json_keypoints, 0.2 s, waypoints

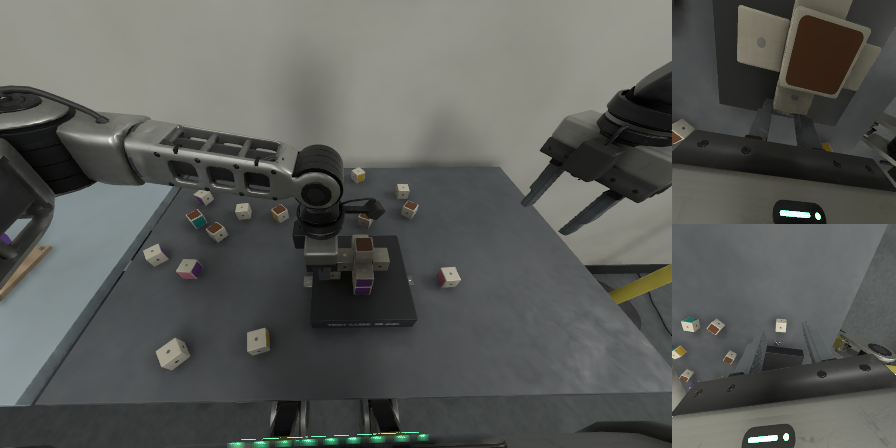R 338 -324 1011, 0 0 -100, -94 -35 0, 51. L 344 13 868, 0 0 -100, -100 1 0, 30. Base. Head -2 49. Camera 118 -2 1246, 66 -2 -75, -3 -100 0
{"right": {"points": [337.6, -323.8, 1131.4, 371.2, -311.8, 1011.5, 305.2, -336.6, 1011.3]}, "left": {"points": [343.9, 12.6, 988.4, 318.9, 13.1, 868.4, 369.2, 12.5, 868.5]}, "base": [0.0, 0.0, 0.000], "head": [-0.031, 0.850]}

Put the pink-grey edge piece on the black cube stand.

{"right": {"points": [338.0, -324.2, 1131.3, 371.5, -312.1, 1011.4, 305.5, -336.9, 1011.1]}, "left": {"points": [343.5, 2.6, 987.4, 311.6, 3.5, 867.3, 375.9, 2.1, 867.5]}, "base": [0.0, -0.1, 0.000]}
